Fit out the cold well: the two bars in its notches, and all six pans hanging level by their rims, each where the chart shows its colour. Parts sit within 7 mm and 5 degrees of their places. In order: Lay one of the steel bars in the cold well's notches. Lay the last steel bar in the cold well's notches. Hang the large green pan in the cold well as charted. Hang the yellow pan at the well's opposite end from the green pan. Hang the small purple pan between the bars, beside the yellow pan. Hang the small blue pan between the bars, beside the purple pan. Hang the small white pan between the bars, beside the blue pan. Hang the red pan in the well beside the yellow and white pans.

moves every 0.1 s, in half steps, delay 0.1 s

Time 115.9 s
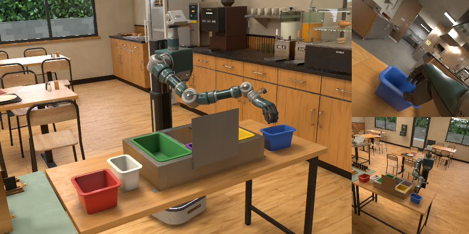C518 R623654700522591466549460422028t515526624i521569625m504569625r488569621l473571609e519636757

hold
hold
R501510508
R503524512502498501500
R505536513
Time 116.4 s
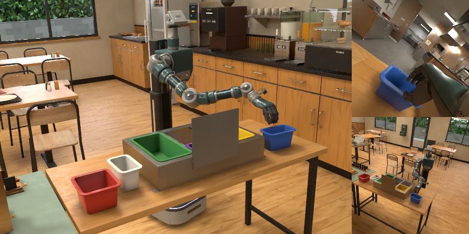C518 R624656701522592467549460423028t515526624i521569625m504569625r488569621l473571609e520636757

R505538511
R501536508
R501530506t500502500i500497500m500498500r500498500l500497500
R501518498t500504500i500495500m500496500r500495500l500495500
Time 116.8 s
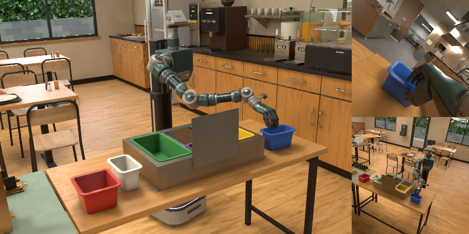C518 R625664702522592467550461423028t515526624i521569625m504569625r488569621l473571609e520638759

R504506495t500504500i500495500l500495500
R503498492t500504500i500495500m500496500r500495500l500495500
R501498496t500504500i500495500m500496500r500495500l500494500
R501498498i500495500m500496500r500495500l500494500
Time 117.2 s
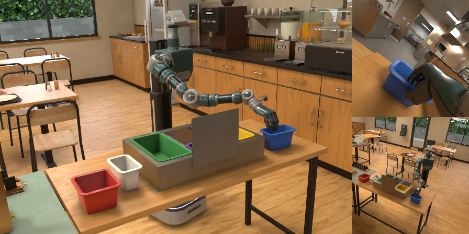C518 R625666701522592467550461423018t515530624i521563625m504564625r488563621l472564610e521637760

Rt500503500i500495500m500496500r500495500l500494500
R500496503t499504500i500495500m500496500r500495500l500494500
Ri500494500m500496500r500495500l500494500
Rt500504500i500494500m500496500r500495500l500495500
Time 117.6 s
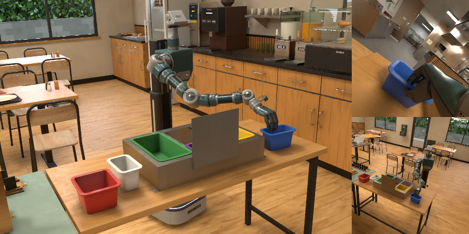C518 R625666700522592467550461423009t515534624i521557626m504559625r487557622l472557610e521637760

Rt500499500i500494499m500496500r500495500
Ri500499499m500496500r500496500
Rm500496500
Rt500502499i499499499m500498500
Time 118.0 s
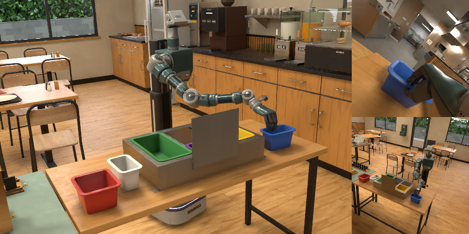C518 R625665700522592467549460423006t515533625i522554626m504554625r487552622l472553610e521637760

R499500504t501509498i499494499r500497500l500497500
Rt502517495i499490497m501499498
Rt502521493i499488496m501497498
Ri499488495r501496498l501498499
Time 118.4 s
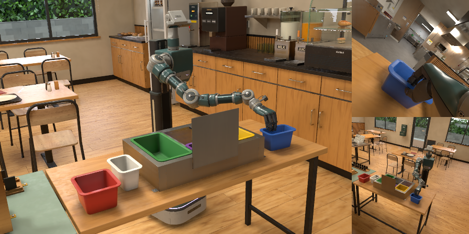C518 R625666700522592467550460423001t515537624i521553626m504553624r487550622l472551610e521637760

Ri499487495r501495498
Rt501517494i499486494l501498499
Rr501496498
R499500502502500501500
hold
